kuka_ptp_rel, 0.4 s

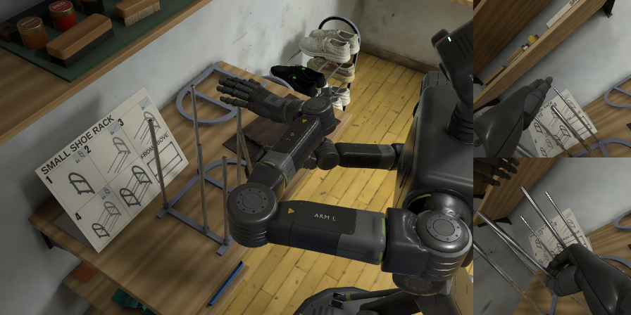R joints -9 20 -19 117 20 -16 71, 432 -71 180, 43 88 -22, 90 -40 16, 5, tips 16 36 124, 21 57 126, 4 55 126, -13 53 121, -27 52 110. L joints 88 9 -87 115 17 -91 87, 459 -113 363, 54 -16 -82, -79 23 -57, 30, tips 56 -104 74, 27 -144 96, 5 -154 102, -18 -145 98, -40 -121 88. Torso joints 380. Base. Camera 195 765 1170, 22 -65 -73, -95 -32 0

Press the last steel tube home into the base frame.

R: PTP_REL {A1 -1.47, A2 3.31, A3 -0.31, A4 -1.71, A5 3.75, A6 8.68, A7 1.71}
R: GRIP(0.0)
L: PTP_REL {A1 -2.57, A2 -1.02, A3 -2.45, A4 -0.92, A5 -3.47, A6 0.35, A7 1.47}
L: GRIP(29.6)
